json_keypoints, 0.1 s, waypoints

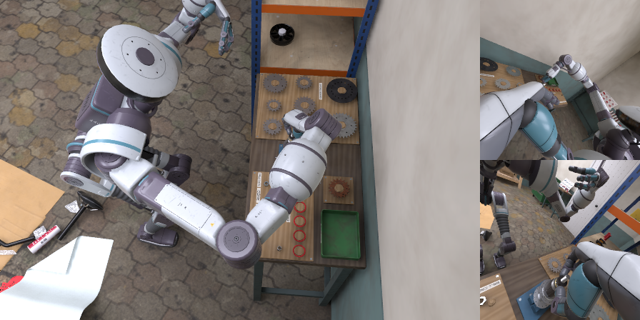R 642 36 944, 0 0 -100, -55 83 0, 8, tips 24 36 133, 27 76 134, 9 54 90. L 297 270 1150, -40 -86 -31, -92 35 20, 119, tips 21 14 152, 30 -130 154, 6 -130 154. Base. Camera 604 -827 2341, -9 47 -88, 99 14 -2
{"right": {"points": [642.2, 36.4, 1063.6, 649.7, 24.2, 943.6, 633.9, 47.9, 943.6], "thumb": [24.5, 36.1, 132.6], "index": [26.8, 75.8, 134.3], "middle": [8.7, 54.1, 89.8]}, "left": {"points": [344.7, 372.9, 1188.0, 233.2, 294.1, 1163.9, 360.4, 245.1, 1136.6], "thumb": [21.4, 13.6, 151.9], "index": [29.9, -129.7, 153.6], "middle": [5.8, -130.2, 154.5]}, "base": [0.0, 0.0, 0.000]}

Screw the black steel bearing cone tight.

{"right": {"points": [642.4, 33.4, 1064.7, 642.7, 23.7, 944.7, 641.8, 43.7, 944.7], "thumb": [24.2, 41.3, 131.1], "index": [27.4, 71.1, 133.2], "middle": [8.7, 54.0, 84.9]}, "left": {"points": [344.3, 372.5, 1188.9, 232.8, 293.7, 1164.7, 360.0, 244.7, 1137.6], "thumb": [21.3, 13.5, 151.9], "index": [30.0, -129.6, 153.6], "middle": [5.8, -130.1, 154.5]}, "base": [0.0, 0.1, 0.000]}
